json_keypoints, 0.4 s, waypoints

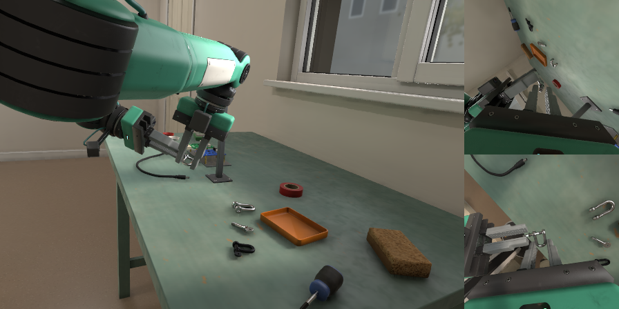R 670 -197 117, -23 23 -95, 67 -67 -32, 23. L 669 -152 125, 66 -66 -36, 30 67 -68, 16. Camera 356 -724 301, 61 75 -26, 78 -62 8
{"right": {"points": [696.9, -224.2, 230.2, 655.5, -182.5, 123.4, 684.1, -211.1, 109.7]}, "left": {"points": [589.7, -72.5, 168.2, 674.5, -139.7, 113.2, 663.6, -163.7, 137.5]}}

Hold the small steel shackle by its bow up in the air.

{"right": {"points": [696.8, -224.7, 230.2, 663.0, -190.4, 119.8, 676.4, -203.9, 113.4]}, "left": {"points": [588.3, -73.9, 167.6, 660.7, -151.2, 108.4, 675.1, -154.4, 141.1]}}
